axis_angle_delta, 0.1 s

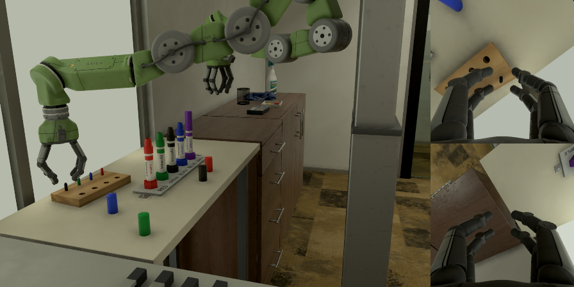R 442 -351 205, 0 -1 -100, 50 87 0, 31, tips 19 -24 147, 18 24 146, -18 23 147, -18 -23 146. L 627 348 70, 0 0 -100, 71 70 0, 31, tips 19 23 147, 18 -24 147, -18 -24 146, -18 23 146. Base. Camera -64 1125 398, 33 -91 -25, -94 -33 -2

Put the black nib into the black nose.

right position: 0.0 0.0 0.0; gripper: 3.1; thumb: 0.0 0.1 -0.1; index: 0.0 0.0 0.0; middle: 0.0 0.0 0.0; ring: 0.0 0.0 0.0
left position: -0.1 0.0 -0.6; gripper: 3.1; index: 0.0 -0.1 0.0; middle: 0.0 -0.1 0.0; ring: 0.0 0.1 0.0
base: 0.0 0.0 0.0
